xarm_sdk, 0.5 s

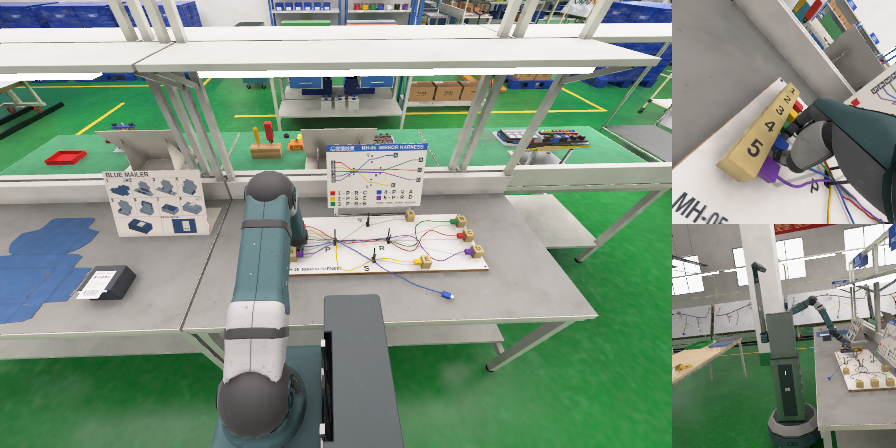R 66 -596 867, -2 -3 -100, 3 -100 2, 4, tips 11 37 123, 15 67 125, 7 45 62. Base. Head -92 46. Camera -66 90 1709, -2 -70 -72, -100 3 0
arm.set_servo_cartesian([66.4, -595.8, 867.4, 178.6, 1.4, 1.5])
arm.set_gripper_position(39)
arm.move_thumb(11.2, 36.7, 122.6)
arm.move_index(14.7, 66.8, 125.2)
arm.move_middle(6.8, 45.4, 62.3)
base.move(0.0, 0.0, 0.0)
head.move(-91.7, 45.7)

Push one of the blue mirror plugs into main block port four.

arm.set_servo_cartesian([67.1, -595.5, 867.4, 179.0, 1.4, 1.6])
arm.set_gripper_position(0)
arm.move_thumb(14.6, 53.1, 116.2)
arm.move_index(18.1, 47.2, 118.9)
arm.move_middle(6.8, 45.5, 62.2)
base.move(0.2, 0.0, 0.1)
head.move(-91.5, 45.7)
